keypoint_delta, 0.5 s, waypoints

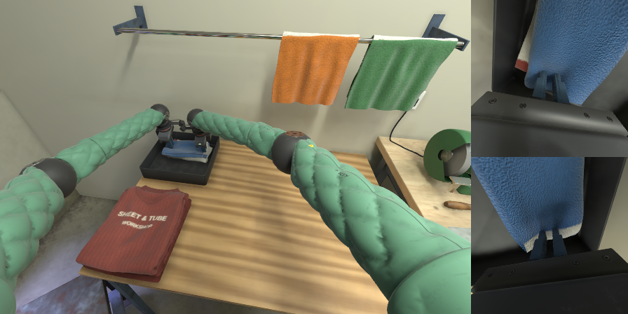R -158 701 852, 3 98 21, 0 -21 98, 13. L -334 703 884, 3 99 17, -1 17 -99, 13. Base. Head 0 41. Camera 1532, 0 67 75, 100 0 0

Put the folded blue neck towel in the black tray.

R501498505501499501500499501 L499498501501499501501499501 B500500500 E501500
